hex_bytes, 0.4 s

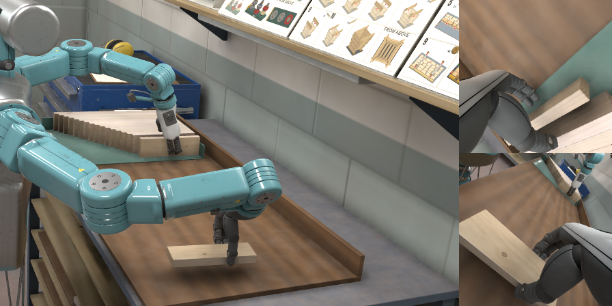R 53 636 1326, -1 100 2, -30 -3 95, 51, tips 15 12 125, 21 78 125, 4 79 125. L -131 626 2026, -9 65 76, -52 -68 52, 62, tips 15 -8 124, 21 -85 125, 4 -85 126. Base. Camera 696, 3 31 95, 100 -10 0

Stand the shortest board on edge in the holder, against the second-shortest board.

82FC466A46418547439DD8008008008008008008008008008208368877448088045A0800800800800800800800800800800800800
